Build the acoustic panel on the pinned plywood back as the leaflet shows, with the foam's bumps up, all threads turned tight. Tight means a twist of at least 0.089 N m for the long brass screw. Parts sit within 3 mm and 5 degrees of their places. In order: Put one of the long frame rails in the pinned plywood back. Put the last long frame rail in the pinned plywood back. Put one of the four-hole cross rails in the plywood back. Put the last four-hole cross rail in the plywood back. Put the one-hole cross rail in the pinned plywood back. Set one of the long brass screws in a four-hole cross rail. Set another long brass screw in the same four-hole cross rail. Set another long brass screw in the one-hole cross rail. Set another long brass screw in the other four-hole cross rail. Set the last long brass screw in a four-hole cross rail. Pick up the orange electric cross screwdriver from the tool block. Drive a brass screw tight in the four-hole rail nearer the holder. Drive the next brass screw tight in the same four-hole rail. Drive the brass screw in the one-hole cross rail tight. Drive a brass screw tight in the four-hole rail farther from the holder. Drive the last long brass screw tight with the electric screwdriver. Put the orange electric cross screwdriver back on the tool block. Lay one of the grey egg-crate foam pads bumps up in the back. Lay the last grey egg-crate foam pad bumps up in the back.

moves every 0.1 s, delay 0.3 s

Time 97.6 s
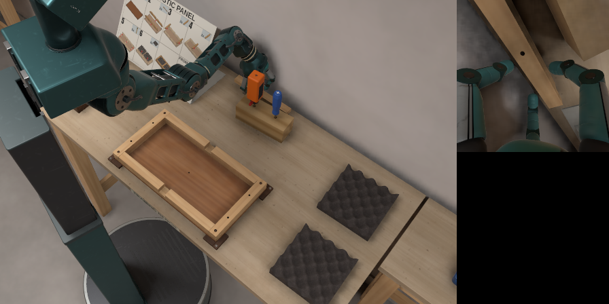C557 R525829538507600504402506518062t500460653i531518652m463521653e467763485

hold
Rt500513500i490494501m512493500
hold
Ri489494500
Ri493496499
Rt500504499i488493497m503498499
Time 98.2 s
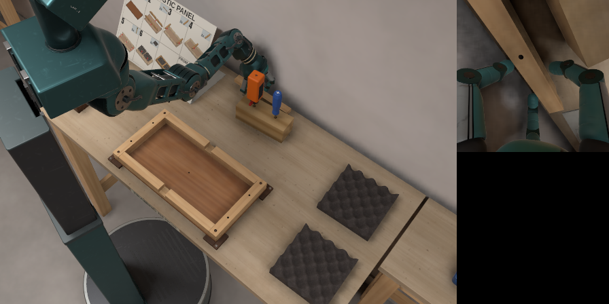C557 R525830538507600504402506518058t500462653i529517653m465520653e467763485

Rt500505498i487493496m504497498
Rt500507498m506497498
Rt500508497m507496497
Rt500509497m508496497
Rm508495497
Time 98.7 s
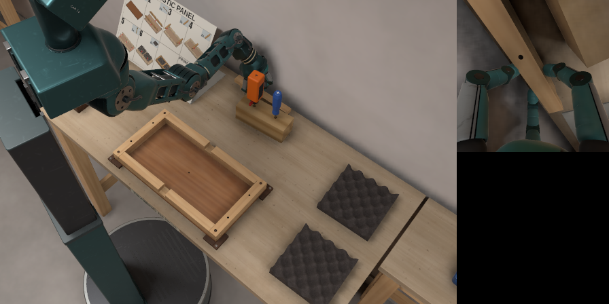C557 R525830538507600504402506518040t500471653i522513654m473515653e467763485

hold
hold
R500492500
R500483500
R500475500
